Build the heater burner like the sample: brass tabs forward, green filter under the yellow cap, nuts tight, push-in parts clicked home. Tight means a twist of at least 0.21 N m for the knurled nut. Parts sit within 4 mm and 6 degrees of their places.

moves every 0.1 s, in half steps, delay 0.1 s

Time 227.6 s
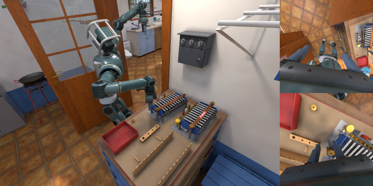C535 R500660430499600500507500600040e431594403 L501561578500600500515500401110e440542604

R473520501501426499500
R472520503500424500500
R473520501500424500500
R472520500500426500500
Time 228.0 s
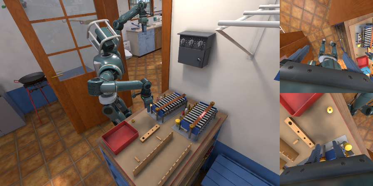C535 R495664430500600500458500591040e427591403 L501561578500600500515500401110e440542604

R472520500499426499500
R472520500499426499500
R473520501500426500500
R472520503500424500500
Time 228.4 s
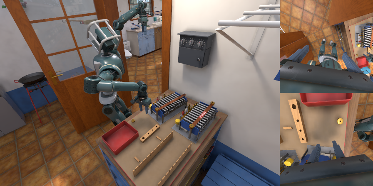C535 R488669430500600500416500554040e423588405 L501561578501600500515500401110e440542604

R472520500500426500500
R472520500500426500500
R473520501500426500500
R473522501500424500500
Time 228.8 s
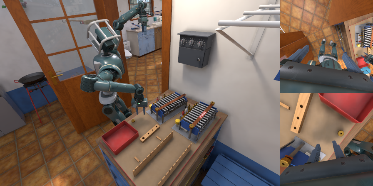C535 R481674430500600500400500494040e418585406 L501561578501600500515500401110e440542604

R472522503500426500500
R472520500500426500500e484498504
R472520500500426500500
R472520500500426500500
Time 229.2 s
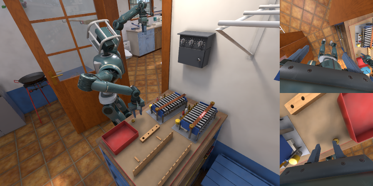C535 R475678430501600500419500441040e415584407 L501561578501600500515500401110e440542604

R472520503499426501500
R472520503499426501500
R473518501500430500500
R477516500500436500500
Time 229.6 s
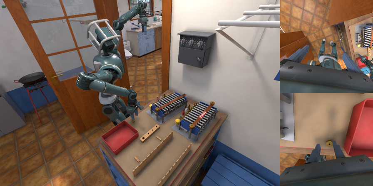C535 R469683431500600500463500407040e414582408 L501561578500600500515500401110e440542604

R483514500500452500500
R486510500500468500500
R493504501500484500500
R497500500500494500500
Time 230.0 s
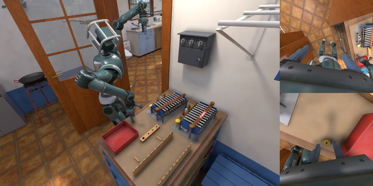C535 R466685431500600500488500401040e413581409 L501561578501600500515500401110e440542604

hold
R501500499
R501504499
R500518500499502501500
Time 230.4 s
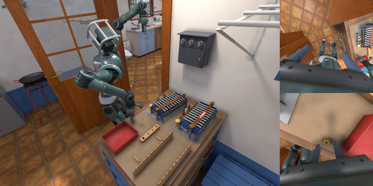C535 R466685431500600500489500401040e413581409 L501561578501600500515500401110e440542604

R500530500499504501500
R501530499
R501520499
R500510500
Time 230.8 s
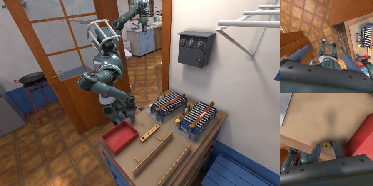C535 R466690430500600500487499401040e417583407 L501561578501600501515500401110e440542604

hold
hold
R500500500500500500460
hold
hold
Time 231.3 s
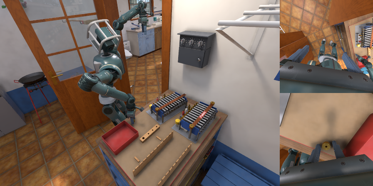C535 R466691430500600499487499401031e418584407 L501561578501600500515500401110e440542604

hold
hold
hold
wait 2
R500478500
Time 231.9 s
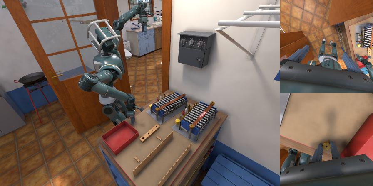C535 R466691430500600499487499401025e418584407 L501561578501600500515500401110e440542604

R501452501e467480515
R510430504
R520416509
R540416514
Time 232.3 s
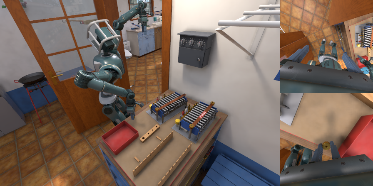C535 R468677431500600499487499401025e410579410 L501561578501600500515500401110e440542604

R561428522
R580448527
R590468532
R596482534
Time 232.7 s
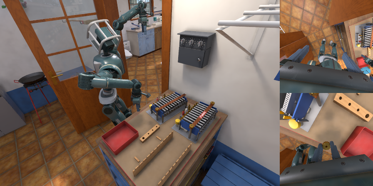C535 R484665437499600499487499401025e421586405 L501561578501600501515500401110e440542604

R597492533
R596494532
R595496530
R596496532e612650522
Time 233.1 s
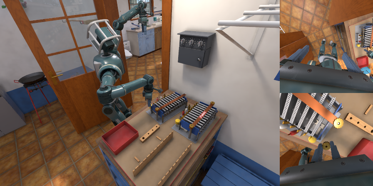C535 R505663445499600500487500401025e444613402 L501561578501600501515500401110e440542604

R599494534e619614546
R599492537e611572556
R596494537e600530556
R597494536499498499500e587498551
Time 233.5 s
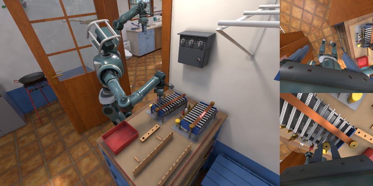C535 R526662453499600500486499401025e468631413 L501561578501600501515500401110e440542604

R599494534e580476550
R600494533e575468553
R600494533e573466560
R600494533e568464565
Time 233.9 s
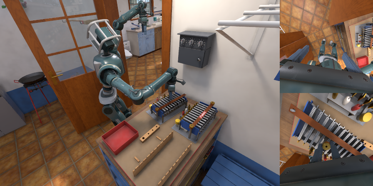C535 R545661460499600499487499401025e481627422 L501561578501600501515500401110e440542604

R599494532e566466575
R595494530
R586494527
R568496520500500497500
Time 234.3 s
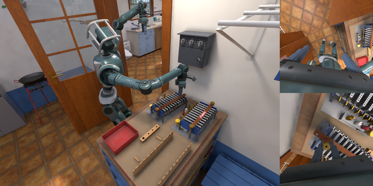C535 R566660467498600499487499401025e496620440 L501561578501600501515501401110e440542604

R548498512
R527498504
hold
hold
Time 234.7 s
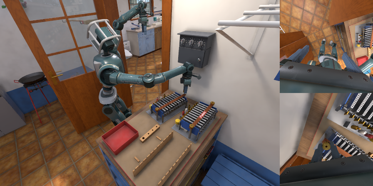C535 R574659470499600499487499401025e502616454 L501561578501600501515500401110e440542604

hold
hold
R499504501
R497506503
R497508503
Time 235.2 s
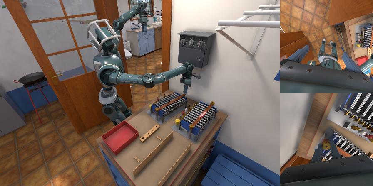C535 R574660470500600499487499401025e502616453 L501561578501600500515500401110e440542604

R497508503
R497508503499498499500
R499508501
R500508500500500500500
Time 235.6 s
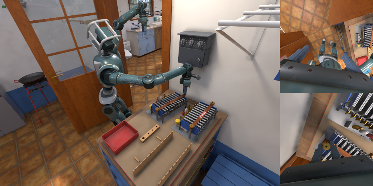C535 R573662471500600498488499401025e501617452 L501561578500600500515500401110e440542604

R500510500
R500510500
R500508500
R499504499
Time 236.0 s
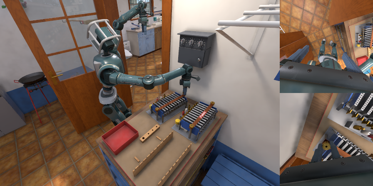C535 R573664471500600499488499401025e501618452 L501561578500600500515500401110e440542604

hold
hold
hold
hold
R499504499500534500500
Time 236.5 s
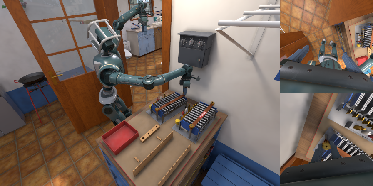C535 R573664471500600499488499401025e501618452 L501561578501600500515500401110e440542604

R499504499500570500500
R499504499501592501500
R499504499501604501500
R499504499501610501500
